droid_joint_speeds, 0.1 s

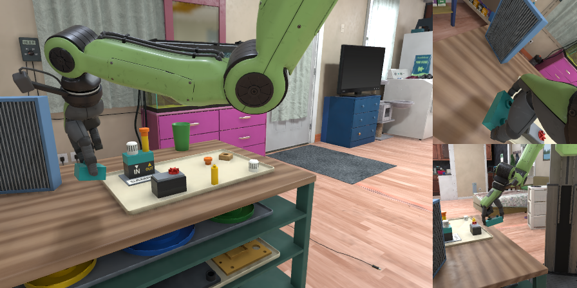R joints 17 24 86 -91 46, 506 -380 121, -21 9 -97, 59 -79 -20, 47, tips 17 6 125, 14 91 126, 6 45 63, -10 43 56. Torso joints 766. Base. Camera 236 124 302, 4 -97 -26, -100 -4 -1

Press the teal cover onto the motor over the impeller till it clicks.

[0.09, 0.12, -0.20, -0.27, 0.52, 0.67, 0.000, 0.000, 0.000, 0.000, 0.000, 0.000, 0.000, 0.000, 0.000, 0.000, 0.000, 0.000, 0.000, 0.000, 0.000, 0.00]
